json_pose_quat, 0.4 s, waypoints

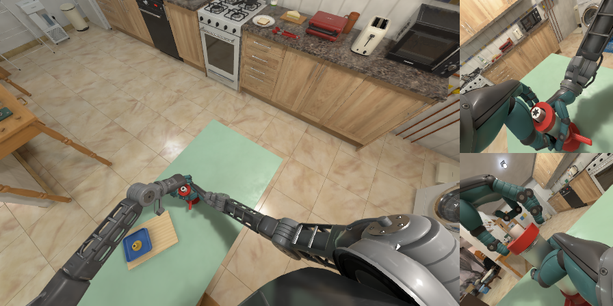R 478 112 919, 19 96 -20, 98 -19 0, 0, tips 16 41 121, 20 59 121, 5 49 123, -13 56 119. L 479 75 999, 1 0 -100, -27 96 0, 69, tips 15 -5 124, 24 -88 126, 6 -89 126, -10 -40 66. Base. Camera 214 -32 1740, 38 -23 -90, -51 -86 0
{"right": {"position": [0.478, 0.112, 0.919], "rotation": [0.404, -0.597, -0.492, -0.488], "gripper": 0.000, "thumb": [0.016, 0.041, 0.121], "index": [0.020, 0.059, 0.121], "middle": [0.005, 0.049, 0.123], "ring": [-0.013, 0.056, 0.119]}, "left": {"position": [0.479, 0.075, 0.999], "rotation": [0.004, -0.138, 0.990, 0.002], "gripper": 0.069, "thumb": [0.015, -0.005, 0.124], "index": [0.024, -0.088, 0.126], "middle": [0.006, -0.089, 0.126], "ring": [-0.010, -0.040, 0.066]}, "base": [0.000, 0.000, 0.000]}

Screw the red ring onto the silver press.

{"right": {"position": [0.479, 0.112, 0.920], "rotation": [0.400, -0.602, -0.495, -0.484], "thumb": [0.017, 0.063, 0.112], "index": [0.020, 0.051, 0.120], "middle": [0.005, 0.043, 0.120], "ring": [-0.012, 0.055, 0.118]}, "left": {"position": [0.478, 0.074, 0.998], "rotation": [0.003, -0.439, 0.899, 0.005], "thumb": [0.015, -0.004, 0.124], "index": [0.024, -0.089, 0.126]}}
